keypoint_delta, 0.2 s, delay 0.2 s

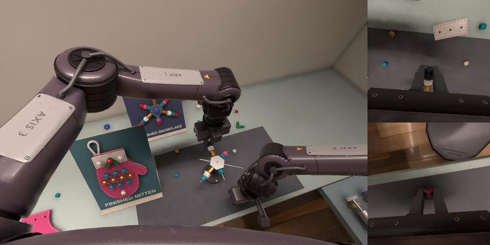R 203 694 151, 0 100 0, -98 -1 -22, 17. L 91 590 328, 0 100 0, 95 0 30, 15. Base. Head 2 54. Camera 1508, 0 82 58, 100 0 0

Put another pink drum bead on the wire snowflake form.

R500500500483500497517500504 L501500497515499505486500496 B500500500
